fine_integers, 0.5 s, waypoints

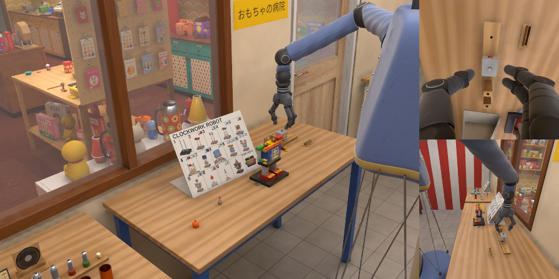R 642 -603 127, 1 0 -100, -95 31 -1, 60, tips 0 -42 177, 15 40 178, -15 40 178. Base. Camera 20 1373 1000, 43 -80 -42, -89 -46 -5
64212,-60331,12713,-18457,25380,-81,5984,0,-4197,17688,1517,4044,17817,-1517,4031,17834,0,0,0

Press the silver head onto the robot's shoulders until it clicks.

64213,-60314,10867,-18460,25379,-80,5997,0,-4151,17703,1517,4052,17810,-1517,4040,17827,-3,0,-4
